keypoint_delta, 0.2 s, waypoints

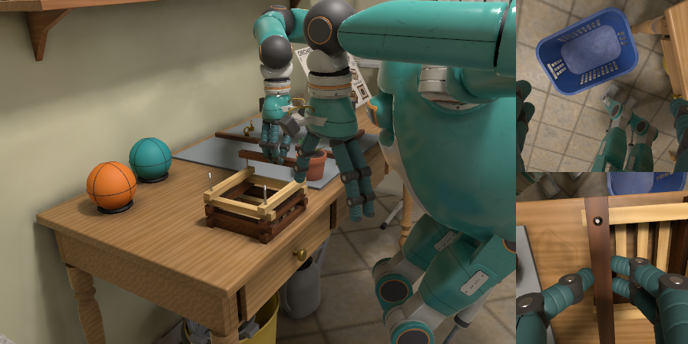R 32 378 995, 0 100 -4, -56 -3 -83, 12, tips 0 -15 145, 12 14 147, -12 15 146. L 91 295 621, 0 100 0, -50 0 86, 126, tips 0 75 145, 12 -74 147, -12 -74 147. Base. Camera 514, -2 39 92, 100 5 0

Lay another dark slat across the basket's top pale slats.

R501502500493499490507500510t500523489i500481492m500482492 B500500500
